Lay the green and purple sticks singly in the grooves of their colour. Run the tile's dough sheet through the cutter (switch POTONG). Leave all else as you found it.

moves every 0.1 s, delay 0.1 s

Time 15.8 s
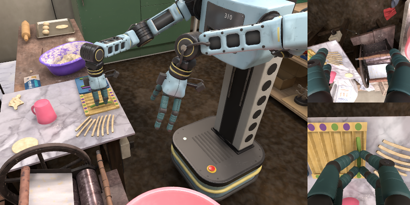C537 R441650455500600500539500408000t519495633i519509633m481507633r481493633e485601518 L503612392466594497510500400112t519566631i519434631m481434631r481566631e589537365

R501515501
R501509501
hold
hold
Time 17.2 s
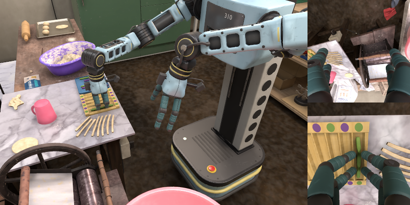C537 R441655455500600500539500408009t519487631i519513631m481512631r481487631e486602518 L503612392466594497510500400112t519566631i519434631m481434631r481566631e589537365

hold
R500498501
R500489501e496493501
R499479504
R495473516
R489473532500499500500
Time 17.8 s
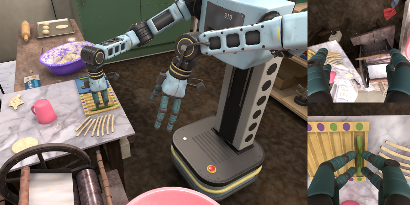C537 R441651456500600500539500408009t519488631i519513631m481512631r481487631e485601519 L503612392466594497510500400112t519566631i519434631m481434631r481566631e589537365

R482481549
R478490560500498499500
R476498567
R475500569
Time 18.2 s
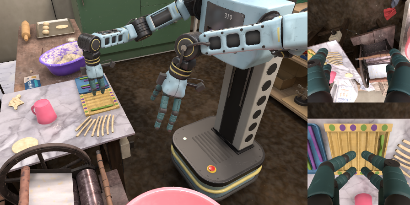C537 R435645472500600500540500408009t519488631i519513631m481512631r481487631e483599529 L503612392466594497509500400112t519566631i519434631m481434631r481566631e589537365

R475501569501499500500
R475500568
R475500566500498501500
R477501563
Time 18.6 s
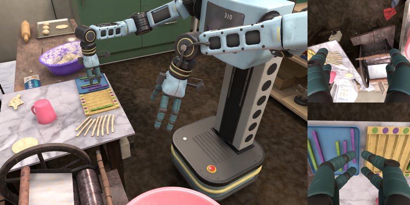C537 R426645495500600500541500409009t519488631i519513631m481512631r481487631e484598544 L503612392466594497510500400112t519566631i519434631m481434631r481566631e589537365

R479502556
R483504547501499500500
R488508533
R493511521
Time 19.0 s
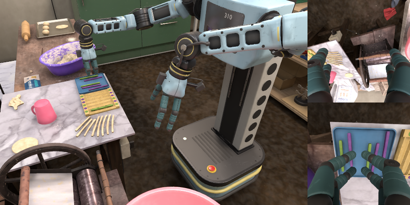C537 R419647514500600499543499410009t519488631i519513631m481512631r481487631e485595552 L503612392466594497510500400112t519566631i519434631m481434631r481566631e589537365

R498509510
R500505504
hold
hold
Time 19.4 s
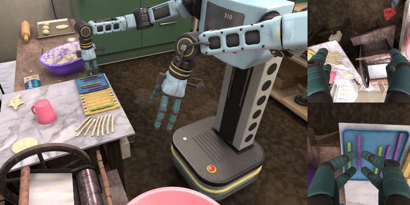C537 R418650517500600500543500410009t519488631i519513631m481512631r481487631e486595553 L503612392466594497510500400112t519566631i519434631m481434631r481566631e589537365

hold
hold
hold
R501499499
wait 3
R503508500
R504517500
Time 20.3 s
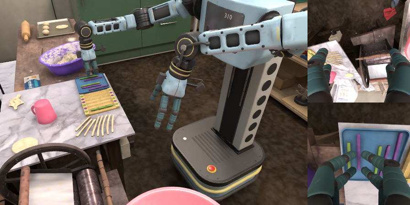C537 R418650517500600500543500410009t519488631i519513631m481512631r481487631e486595553 L503612392466594497510500400112t519566631i519434631m481434631r481566631e589537365

R504521500
R502519500
R501512500
hold
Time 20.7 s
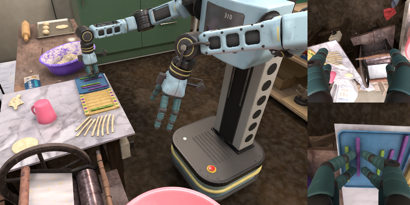C537 R419656517500600500543500410009t519488631i519513631m481512631r481487631e486597553 L503612392466594497510500400112t519566631i519434631m481434631r481566631e589537365

hold
hold
hold
Rt500504500i500495500m500496500r500504500
hold
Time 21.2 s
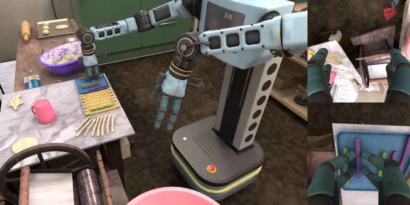C537 R419657517500600500543500410009t519488631i519513631m481512631r481487631e487598553 L503612392466594497510500400112t519566631i519434631m481434631r481566631e589537365

R501498500t500504500m500496500r500504500
Rt500505500i500495500m500496500r500504500
Rt500505500i500495500m500495500r500505500
Rt500505500i500494500r500505500
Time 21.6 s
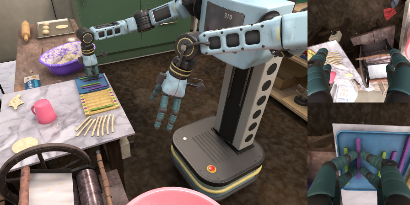C537 R419657517500600500543500410002t519491631i519509631m481509631r481491631e487598553 L503612392466594497510500400112t519566631i519434631m481434631r481566631e589537365

Rt500506500i500493500m500494500r500506500
Rt500507499i500492498m500494499r500507499
Rt500503499i500494498m500493499r500507499
Rt500506497i500490496m500493497r500507497
